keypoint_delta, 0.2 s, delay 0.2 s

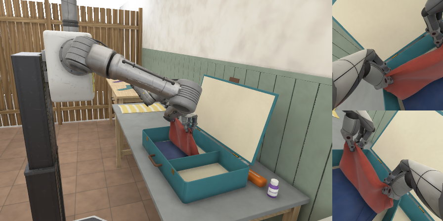R 156 490 1190, 9 99 10, 68 -14 72, 3, tips 16 35 134, 26 54 136, 5 55 136, -11 51 130. L 90 490 1353, 13 99 6, -90 14 -41, 2, tips 16 -34 134, 25 -52 135, 7 -53 136, -12 -53 133. Base. Camera 685, 1 30 95, 100 -5 0

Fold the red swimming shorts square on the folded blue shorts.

R478521492502500502496501495t507547476i492473485m501485491r500496498 L478521493502500499494502496t507452475i491525486m498515491r500502499 B500500500
